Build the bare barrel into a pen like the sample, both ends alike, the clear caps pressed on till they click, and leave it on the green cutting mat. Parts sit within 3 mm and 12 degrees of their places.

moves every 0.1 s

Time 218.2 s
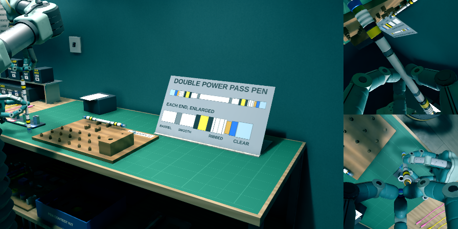C517 R359553556500600500406500535008t500488631i511506632m489506631e405507503 L356585555600499502498500600005t500516647i505494643m494494644e236551550

R489500502
hold
hold
hold
hold
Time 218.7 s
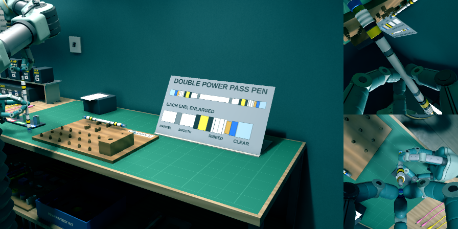C517 R357554557500600500407499537008t500488631i511506632m489506631e402507504 L356585555600499502498501600005t500516647i505494643m494494644e236551550

R500505499
R500510499e501511503
R501512499e502514504
R501509499500501500500
R501507498
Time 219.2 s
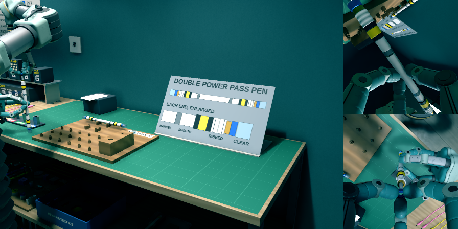C517 R357557557500600500407500537008t500488631i511506632m489506631e403510504 L356585555600499502498501600005t500516647i505494643m494494644e236551550

R500506498
R500508498
R500510498
hold
hold
